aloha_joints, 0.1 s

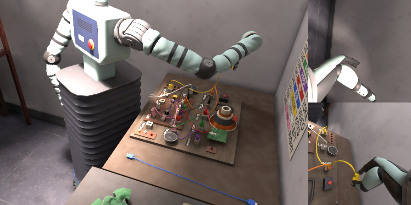R joints 38 61 -11 72 -119 102 79, 515 -419 1030, 13 -5 -99, 35 94 0, 6, tips 12 25 104, 13 52 105, 6 37 53. L joints -35 15 -38 54 26 93 100, 53 303 710, 94 1 34, -27 -61 74, 81, tips 13 10 103, 18 -89 104, 3 -90 105. Torso joints 321. Base. Camera -592 -1055 1613, 55 61 -56, 76 -65 4
[-0.611, 0.268, -0.657, 0.943, 0.446, 1.628, 1.743, 1.00, 0.013, 0.010, 0.103, 0.018, -0.089, 0.104, 0.003, -0.090, 0.105, 0.662, 1.069, -0.188, 1.259, -2.073, 1.781, 1.385, 0.08, 0.012, 0.025, 0.104, 0.013, 0.052, 0.105, 0.006, 0.037, 0.053, 0.321, 0.000, 0.000, 0.000]

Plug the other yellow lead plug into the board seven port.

[-0.614, 0.270, -0.657, 0.951, 0.447, 1.625, 1.741, 1.00, 0.013, 0.010, 0.103, 0.018, -0.089, 0.104, 0.003, -0.089, 0.105, 0.616, 1.120, -0.223, 1.392, -2.001, 1.921, 1.324, 0.00, 0.014, 0.037, 0.100, 0.015, 0.040, 0.101, 0.006, 0.037, 0.053, 0.320, 0.000, 0.000, 0.000]
